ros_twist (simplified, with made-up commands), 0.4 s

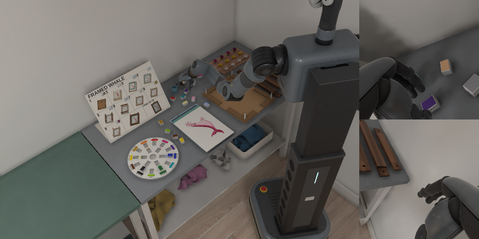R 292 -172 940, 1 1 -100, 92 -39 1, 96, tips 17 -13 122, 29 106 123, 6 107 125, -18 107 121. L 575 522 845, 0 0 -100, -47 -88 0, 31, tips 17 -23 124, 26 -70 125, 6 -70 125, -13 -40 67. Base. Camera -1047 618 2252, 69 -1 -72, -12 -99 -10

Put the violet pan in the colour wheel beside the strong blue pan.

right_twist: {linear: {x: 0.000, y: 0.000, z: 0.000}, angular: {x: 0.00, y: 0.00, z: 0.00}}
right_gripper: {position: 0.096}
right_thumb: {thumb_x: 0.000, thumb_y: 0.000, thumb_z: 0.000}
right_index: {index_x: 0.000, index_y: 0.000, index_z: 0.000}
right_middle: {middle_x: 0.000, middle_y: 0.000, middle_z: 0.000}
right_ring: {ring_x: 0.000, ring_y: 0.000, ring_z: 0.000}
left_twist: {linear: {x: 0.005, y: 0.001, z: -0.010}, angular: {x: 0.00, y: 0.00, z: 0.02}}
left_gripper: {position: 0.032}
left_thumb: {thumb_x: 0.000, thumb_y: 0.000, thumb_z: 0.000}
left_index: {index_x: 0.000, index_y: 0.000, index_z: 0.000}
left_middle: {middle_x: 0.000, middle_y: 0.000, middle_z: 0.000}
left_ring: {ring_x: 0.000, ring_y: 0.000, ring_z: 0.000}
cmd_vel: {linear: {x: 0.000, y: 0.000}, angular: {z: 0.000}}
